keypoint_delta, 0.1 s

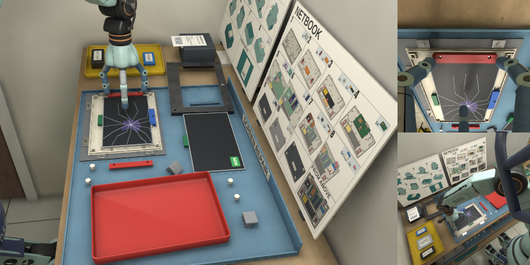R -179 616 903, 2 99 -13, 94 -6 -34, 113, tips 0 -58 150, 55 33 148, -61 35 147. Base. Camera 662, 4 64 77, 100 -6 0

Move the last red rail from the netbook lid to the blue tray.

R500500500495500502504500498t500492498i503501499m502499500 B500500500
